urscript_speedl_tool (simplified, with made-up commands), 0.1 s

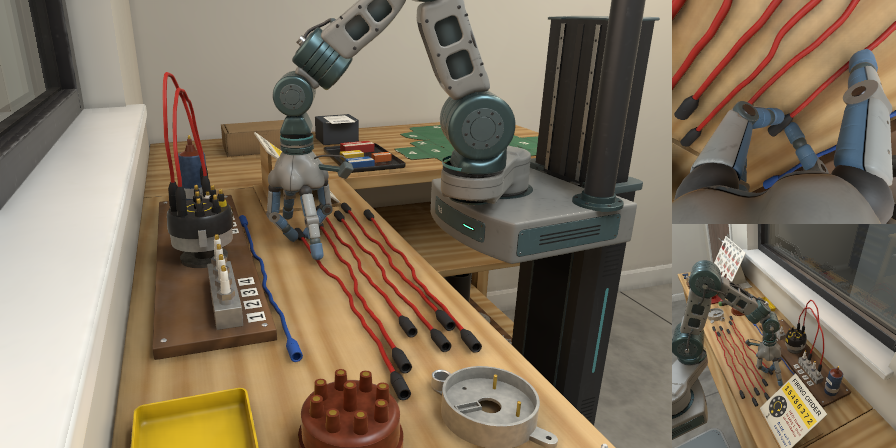R -74 405 1014, 0 100 3, -95 1 -32, 9, tips 0 -13 156, 107 0 151, 0 15 156, -101 0 154. Base. Camera 1283, -1 36 93, 100 2 0

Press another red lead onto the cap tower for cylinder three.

speedl(in_tool([0.000, 0.000, 0.000, 0.00, 0.00, 0.00]), a=5)
rq_move(255)
set_thumb([0.000, -0.058, 0.028])
set_index([0.077, 0.000, -0.050])
set_middle([0.000, 0.081, 0.050])
set_ring([-0.082, 0.000, -0.049])
set_base([0.000, 0.000, 0.00])
